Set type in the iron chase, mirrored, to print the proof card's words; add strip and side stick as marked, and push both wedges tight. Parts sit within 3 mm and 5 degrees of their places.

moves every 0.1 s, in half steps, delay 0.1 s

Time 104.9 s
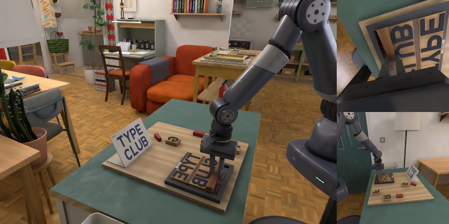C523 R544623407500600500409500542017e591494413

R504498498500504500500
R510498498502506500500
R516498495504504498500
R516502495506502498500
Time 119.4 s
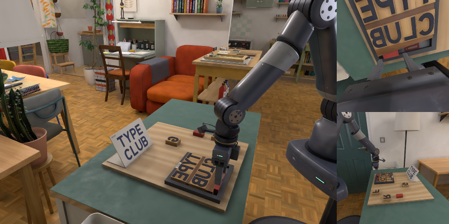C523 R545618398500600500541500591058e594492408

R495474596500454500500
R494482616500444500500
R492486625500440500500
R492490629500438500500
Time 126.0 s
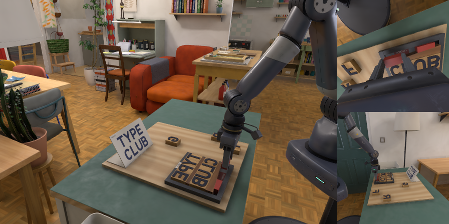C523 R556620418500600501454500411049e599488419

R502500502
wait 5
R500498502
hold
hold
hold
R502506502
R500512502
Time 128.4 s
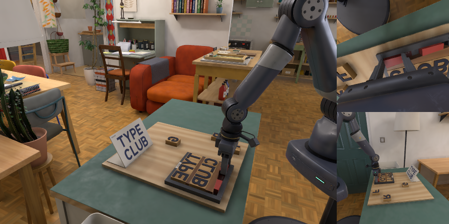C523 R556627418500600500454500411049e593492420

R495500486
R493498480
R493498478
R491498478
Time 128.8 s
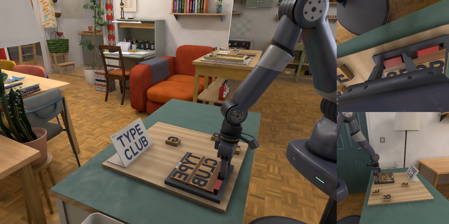C523 R554627415500600500454500411054e592492418

R493498482
R495498484
R496500490
R498500494
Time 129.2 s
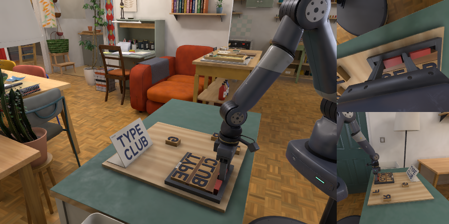C523 R553627411500600500454500411054e592493415

R498498496
R500498496
hold
hold
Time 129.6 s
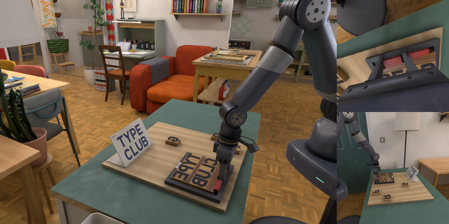C523 R552627410500600500454500411054e592493415

R500500500
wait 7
R500500500500500500507
hold
hold
R502498502
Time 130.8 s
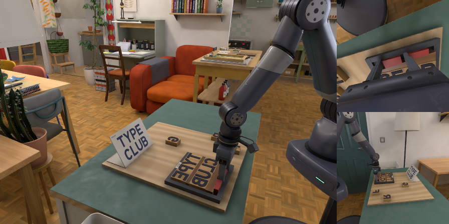C523 R552627410500600500454500411061e591493415

R502498502500500500504
hold
hold
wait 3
R502500504
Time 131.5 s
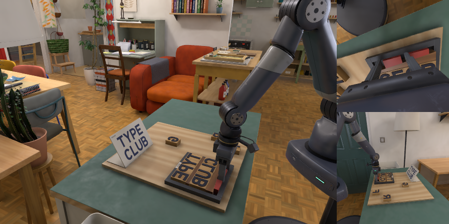C523 R552627410500600500454500411065e592493415

R504498506
R504490504
R502480502
R498462506
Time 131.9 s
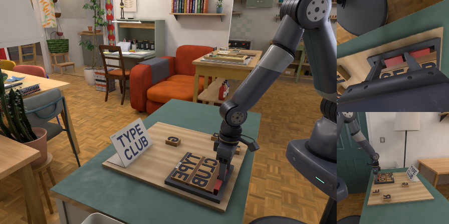C523 R553626411500600500454500411065e592493415

R493442510
R483422519
R474410531
R460412544
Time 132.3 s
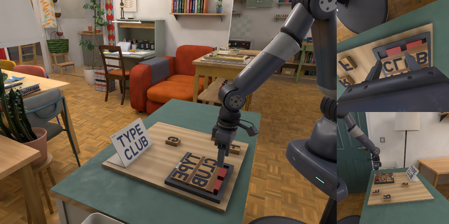C523 R550612414500600500454500411065e600487417

R449422555
R447448557
R451470553
R462488542
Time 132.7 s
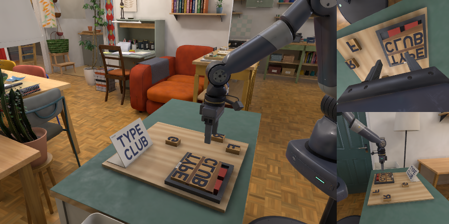C523 R539597425500600500454500411065e605484422

R475498527
R489502515
hold
hold
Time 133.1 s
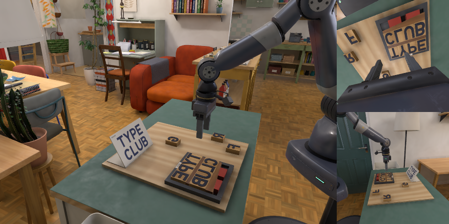C523 R534597431500600500454500411065e601486425

hold
hold
hold
hold
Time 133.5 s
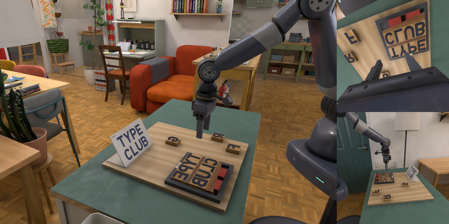C523 R534597430500600500454500411065e601486425

hold
hold
hold
hold
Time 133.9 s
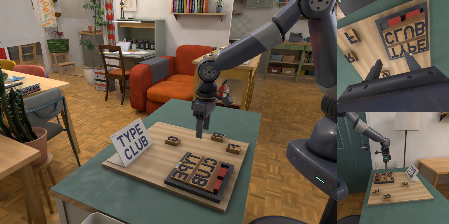C523 R534597430500600500454500411065e601486425

done
